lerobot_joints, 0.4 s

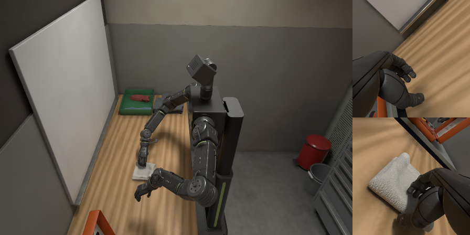R joints 40 38 -81 86 97 -31 -64, 411 -50 30, 2 18 -98, 9 98 18, 40, tips 12 13 104, 18 65 105, 3 65 105, -11 66 102, -23 68 92. L joints 46 85 -86 132 17 -48 78, 378 309 163, -1 0 -100, -100 -1 1, 30, tips 13 -18 104, 17 -61 105, 3 -61 105, -11 -61 102, -23 -62 92. Torso joints 860. Base. Camera 240 1085 1254, -2 -81 -59, -100 1 2
{"right_j1.pos": 39.8, "right_j2.pos": 37.6, "right_j3.pos": -81.3, "right_j4.pos": 86.0, "right_j5.pos": 96.8, "right_j6.pos": -31.2, "right_j7.pos": -63.8, "right_grip.pos": 49, "right_thumb_x.pos": 12.2, "right_thumb_y.pos": 13.0, "right_thumb_z.pos": 104.0, "right_index_x.pos": 17.8, "right_index_y.pos": 65.4, "right_index_z.pos": 105.1, "right_middle_x.pos": 3.1, "right_middle_y.pos": 65.4, "right_middle_z.pos": 104.9, "right_ring_x.pos": -10.6, "right_ring_y.pos": 66.1, "right_ring_z.pos": 102.1, "right_little_x.pos": -22.9, "right_little_y.pos": 67.8, "right_little_z.pos": 91.5, "left_j1.pos": 45.7, "left_j2.pos": 85.1, "left_j3.pos": -86.1, "left_j4.pos": 132.0, "left_j5.pos": 17.2, "left_j6.pos": -48.4, "left_j7.pos": 78.4, "left_grip.pos": 37, "left_thumb_x.pos": 12.7, "left_thumb_y.pos": -18.1, "left_thumb_z.pos": 104.4, "left_index_x.pos": 17.5, "left_index_y.pos": -60.6, "left_index_z.pos": 105.3, "left_middle_x.pos": 3.0, "left_middle_y.pos": -61.0, "left_middle_z.pos": 105.4, "left_ring_x.pos": -10.7, "left_ring_y.pos": -61.3, "left_ring_z.pos": 101.8, "left_little_x.pos": -23.4, "left_little_y.pos": -62.3, "left_little_z.pos": 91.8, "t1.pos": 860.0, "forward.pos": 0.0, "left.pos": 0.0, "turn_left.pos": 0.0}

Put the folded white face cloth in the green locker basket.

{"right_j1.pos": 39.6, "right_j2.pos": 36.8, "right_j3.pos": -81.8, "right_j4.pos": 84.9, "right_j5.pos": 96.2, "right_j6.pos": -30.5, "right_j7.pos": -63.3, "right_grip.pos": 49, "right_thumb_x.pos": 12.2, "right_thumb_y.pos": 12.6, "right_thumb_z.pos": 104.0, "right_index_x.pos": 17.8, "right_index_y.pos": 65.1, "right_index_z.pos": 105.0, "right_middle_x.pos": 3.1, "right_middle_y.pos": 65.6, "right_middle_z.pos": 104.2, "right_ring_x.pos": -10.6, "right_ring_y.pos": 66.0, "right_ring_z.pos": 102.1, "right_little_x.pos": -22.8, "right_little_y.pos": 67.6, "right_little_z.pos": 91.6, "left_j1.pos": 45.7, "left_j2.pos": 85.1, "left_j3.pos": -86.1, "left_j4.pos": 131.9, "left_j5.pos": 17.2, "left_j6.pos": -48.4, "left_j7.pos": 78.4, "left_grip.pos": 38, "left_thumb_x.pos": 12.8, "left_thumb_y.pos": -17.5, "left_thumb_z.pos": 104.3, "left_index_x.pos": 17.5, "left_index_y.pos": -60.7, "left_index_z.pos": 105.2, "left_middle_x.pos": 3.1, "left_middle_y.pos": -61.1, "left_middle_z.pos": 105.3, "left_ring_x.pos": -10.7, "left_ring_y.pos": -61.4, "left_ring_z.pos": 101.7, "left_little_x.pos": -23.3, "left_little_y.pos": -62.5, "left_little_z.pos": 91.8, "t1.pos": 860.1, "forward.pos": 0.0, "left.pos": 0.0, "turn_left.pos": 0.0}
